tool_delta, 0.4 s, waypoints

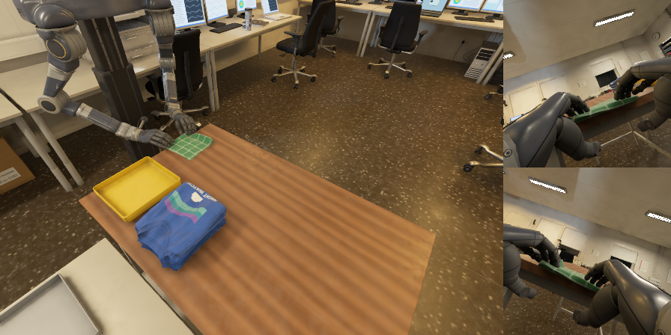R -389 723 945, 80 59 -14, 50 -77 -40, 60, tips 15 10 125, 21 85 126, 4 85 126, -13 84 122, -27 83 111. L -328 724 1020, 31 59 -75, -50 77 40, 60, tips 15 -11 124, 21 -85 125, 4 -87 125, -13 -83 122, -27 -83 111. Base. Camera 1514, 1 68 73, 100 -1 0

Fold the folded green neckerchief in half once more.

R500505501495500498492t500503500i500496500m500496500r500493500l499499498 L499495501504500501487t500494500i500508500m500508500r500506500l500502498 B500500500
